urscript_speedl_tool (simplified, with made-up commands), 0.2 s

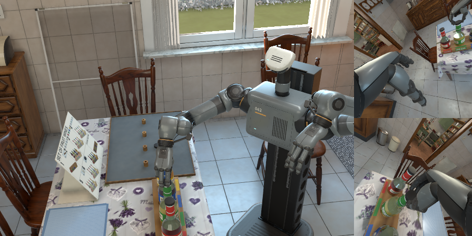R -85 1046 1211, -2 100 -2, -22 -3 -98, 31, tips 17 23 124, 26 70 125, 6 71 125, -14 43 57. L 392 862 1085, -1 100 0, 78 1 62, 96, tips 17 13 122, 29 -106 123, 6 -107 125, -18 -107 121. Base. Camera 1321, -2 53 85, 100 4 0

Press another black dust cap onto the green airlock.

right: speedl(in_tool([0.000, 0.000, 0.000, 0.00, 0.00, 0.00]), a=5)
right: rq_move(214)
right: set_thumb([0.000, 0.000, 0.000])
right: set_index([0.000, 0.000, 0.000])
right: set_middle([0.000, 0.000, 0.000])
right: set_ring([0.000, 0.000, 0.000])
left: speedl(in_tool([0.000, 0.000, 0.000, 0.00, 0.00, 0.00]), a=5)
left: rq_move(0)
left: set_thumb([0.000, 0.000, 0.000])
left: set_index([0.000, 0.000, 0.000])
left: set_middle([0.000, 0.000, 0.000])
left: set_ring([0.000, 0.000, 0.000])
set_base([0.000, 0.000, 0.00])
